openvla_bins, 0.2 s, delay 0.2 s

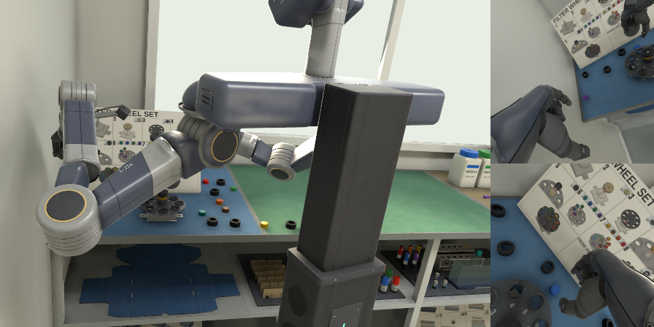R -264 46 1408, -11 94 31, -59 -31 74, 31, tips 15 16 124, 15 81 125, 6 43 74, -10 40 66, -21 39 59. L -410 19 1042, -11 94 32, 47 33 -82, 54, tips 15 1 124, 15 -94 125, 6 -43 75, -10 -40 66, -21 -39 59. Base. Camera 613, 11 -94 -32

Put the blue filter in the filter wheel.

126 140 133 130 114 124 68 128 128 128 128 126 128 128 128 128 128 128 128 128 128 128 128 128 128 128 128 128 145 128 128 128 128 128 128 128 128 128 128 128 128 128 128 128 128 128 128
